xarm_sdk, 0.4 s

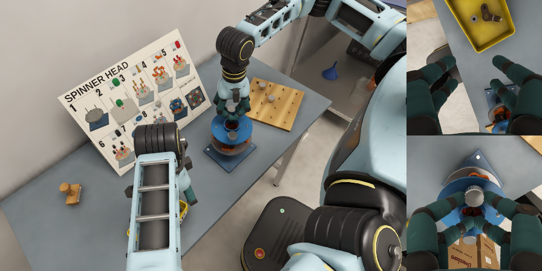R 408 -13 161, -6 7 -100, -77 -64 0, 18, tips 18 -17 130, 19 17 131, -19 5 126, -19 -5 126. L 386 275 175, 0 0 -100, 91 -42 0, 46, tips 19 31 131, 19 -31 131, -19 -32 131, -19 31 131. Base. Camera 184 406 739, 36 -44 -82, -82 -57 -5
right.set_servo_cartesian([407.6, -13.0, 161.2, 179.9, 5.0, -50.4])
right.set_gripper_position(138)
right.move_thumb(18.0, -16.8, 130.2)
right.move_index(18.6, 17.5, 130.7)
right.move_middle(-18.6, 4.9, 126.4)
right.move_ring(-18.6, -5.3, 126.1)
left.set_servo_cartesian([385.9, 275.3, 174.6, 179.8, 0.1, 65.3])
left.set_gripper_position(350)
left.move_thumb(19.1, 30.8, 130.8)
left.move_index(18.6, -31.5, 131.1)
left.move_middle(-18.6, -31.6, 131.2)
left.move_ring(-18.6, 31.5, 131.3)
base.move(0.0, 0.0, 0.0)

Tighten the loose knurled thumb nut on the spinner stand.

right.set_servo_cartesian([427.5, -10.7, 161.4, 180.2, 5.0, -115.1])
right.set_gripper_position(17)
right.move_thumb(19.1, 19.9, 105.7)
right.move_index(18.6, -32.7, 86.6)
right.move_middle(-18.6, -31.6, 92.0)
right.move_ring(-18.6, 31.3, 92.6)
left.set_servo_cartesian([385.8, 275.3, 174.7, 179.8, 0.1, 65.3])
left.set_gripper_position(348)
left.move_thumb(19.1, 30.6, 130.4)
left.move_index(18.6, -31.6, 131.1)
left.move_middle(-18.6, -31.9, 130.7)
left.move_ring(-18.6, 32.0, 131.4)
